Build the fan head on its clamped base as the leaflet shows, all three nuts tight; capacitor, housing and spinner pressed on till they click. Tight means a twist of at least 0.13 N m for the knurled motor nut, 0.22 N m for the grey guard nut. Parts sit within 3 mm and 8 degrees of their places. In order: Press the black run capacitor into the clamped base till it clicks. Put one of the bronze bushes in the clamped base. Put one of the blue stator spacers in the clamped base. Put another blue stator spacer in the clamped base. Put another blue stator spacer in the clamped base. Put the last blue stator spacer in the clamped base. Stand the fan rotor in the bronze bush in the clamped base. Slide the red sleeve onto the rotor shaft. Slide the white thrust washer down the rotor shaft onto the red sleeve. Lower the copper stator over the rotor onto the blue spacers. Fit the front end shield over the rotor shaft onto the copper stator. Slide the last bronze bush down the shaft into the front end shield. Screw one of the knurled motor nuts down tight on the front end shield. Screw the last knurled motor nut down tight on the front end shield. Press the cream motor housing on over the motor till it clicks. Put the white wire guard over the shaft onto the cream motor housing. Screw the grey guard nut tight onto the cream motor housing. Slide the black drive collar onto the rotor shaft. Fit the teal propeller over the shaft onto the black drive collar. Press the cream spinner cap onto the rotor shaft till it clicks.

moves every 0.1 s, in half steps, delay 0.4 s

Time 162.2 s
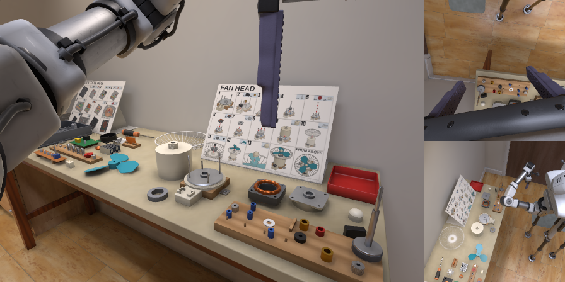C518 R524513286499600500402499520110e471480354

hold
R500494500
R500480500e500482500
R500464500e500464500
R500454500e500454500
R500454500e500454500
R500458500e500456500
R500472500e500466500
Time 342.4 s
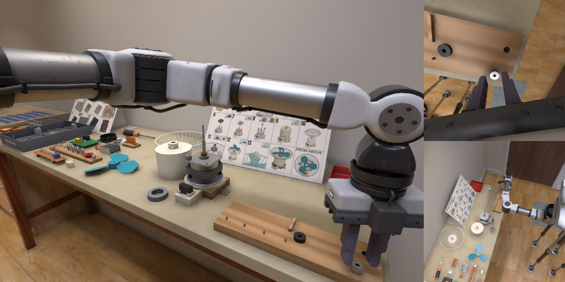C518 R555577318499600500599501488026e472507349

R498500501500500500474
hold
R500500500
hold
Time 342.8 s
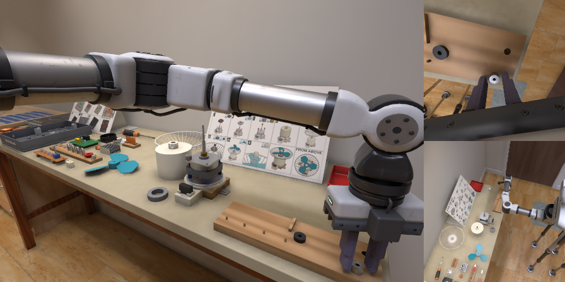C518 R555579318500600500599500488026e472508349

hold
hold
hold
hold
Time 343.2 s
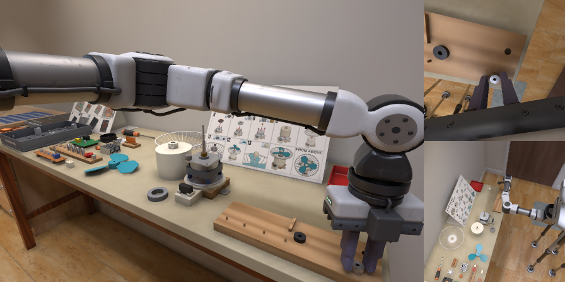C518 R555579318500600500599500488016e472508349

R498484501
R497468506500496500500
R485466527500484500500
R474472547500472500500
R466478558499464498500
R461482561500462500500e448498527
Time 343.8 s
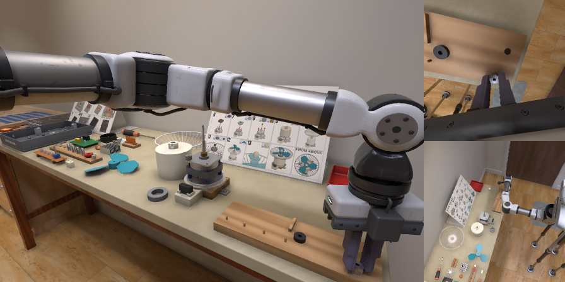C518 R555578318499600500599501488016e471508349

R462482563500462500500
R462482563500464500500
R463482564500462500500
R463482564500462500500
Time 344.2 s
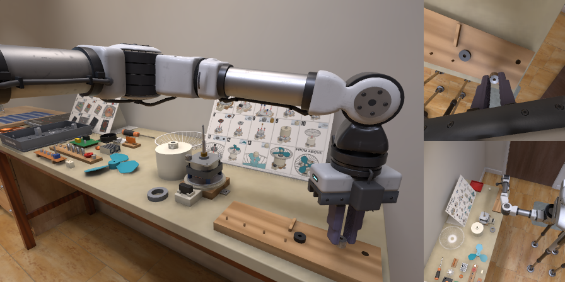C518 R550572326500600500600500506016e464504354

R462482563500462500500
R462484563501462502500
R462484563501464502500
R464482562500464500500
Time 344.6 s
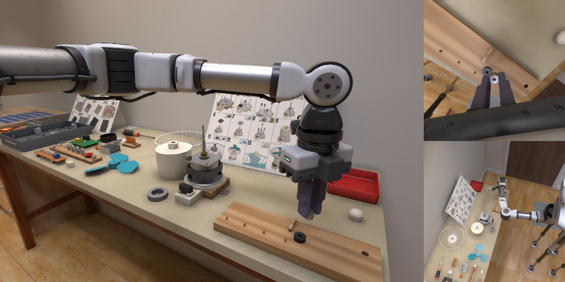C518 R541568340500600500594500534016e453503359

R463482564500462500500
R463482564500462500500
R462482563500462500500
R462482563500462500500
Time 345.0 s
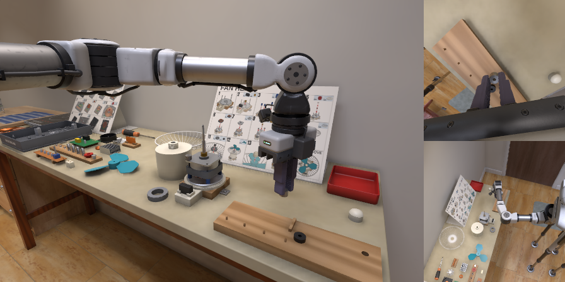C518 R533565353500600500581500558016e444501362

R463482564500462500500
R463484564500462500500
R462484563500462500500
R462482563500462500500
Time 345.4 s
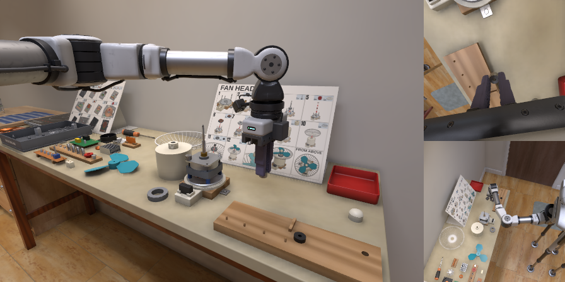C518 R525561367500600500562500579016e435499363

R464484559500464500500
R466486554500464500500
R467490548501466502500
R472496543501470502500
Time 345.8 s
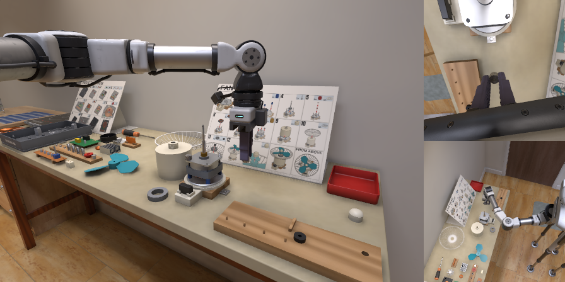C518 R517557380500600500537500593016e429497364

R475504533500482500500
R479508523
R486508512
hold
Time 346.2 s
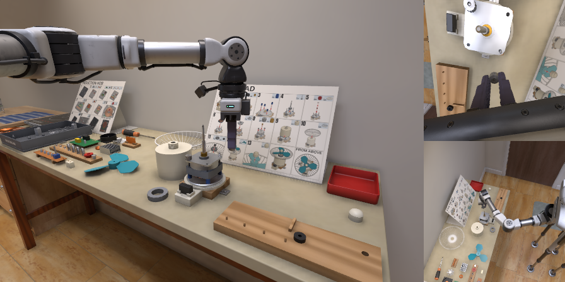C518 R510554392500600500511500599016e424495364

hold
hold
R493502499
R485506502
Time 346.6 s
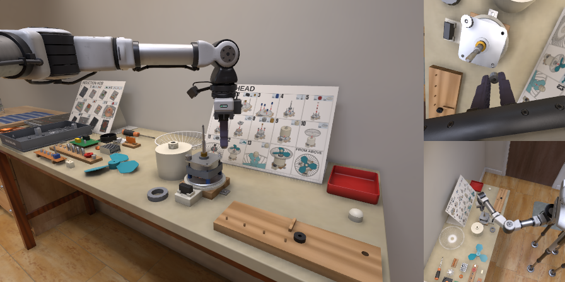C518 R505555397500600500503500600016e422496364

R482508501
R484508500
R491508500
R498510501
